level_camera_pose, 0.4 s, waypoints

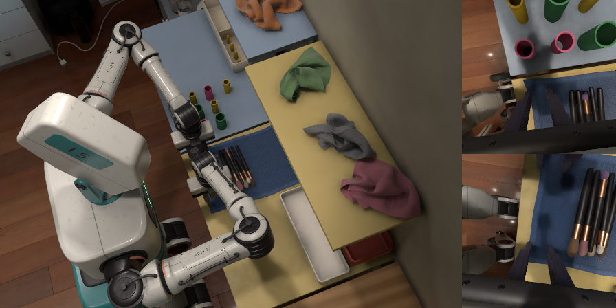R -179 1498 628, 0 100 0, 94 0 34, 34. L -236 1497 789, 0 100 0, 94 0 33, 34. Base. Camera 1515, -8 88 47, 100 9 0
R455874407500600500594500534034 L441874447500600500594500533034 B500500500

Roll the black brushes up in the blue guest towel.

R455876407500600501594500534034 L441875447500600500594500533034
